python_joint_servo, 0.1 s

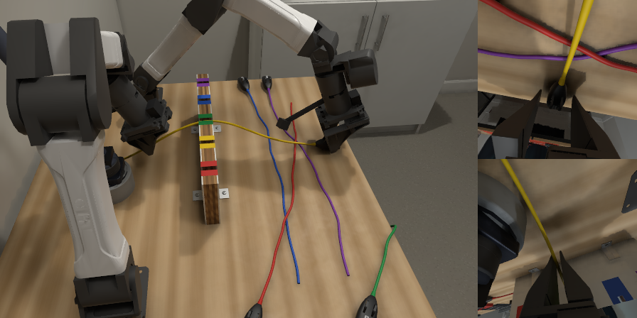R joints 91 18 99 61 115 101, 83 63 830, 42 3 -91, 15 98 11, 10. L joints 25 42 72 43 96 21, 515 86 795, 40 -7 -91, 6 100 -5, 55. Camera 214 -547 1368, 9 72 -69, 99 -11 1
right.servo_j([1.596, 0.318, 1.731, 1.068, 2.005, 1.768])
right.gripper.move(0.010)
left.servo_j([0.443, 0.728, 1.265, 0.743, 1.676, 0.369])
left.gripper.move(0.055)

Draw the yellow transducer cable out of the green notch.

right.servo_j([1.593, 0.318, 1.731, 1.065, 2.006, 1.761])
right.gripper.move(0.000)
left.servo_j([0.442, 0.731, 1.265, 0.715, 1.675, 0.363])
left.gripper.move(0.020)
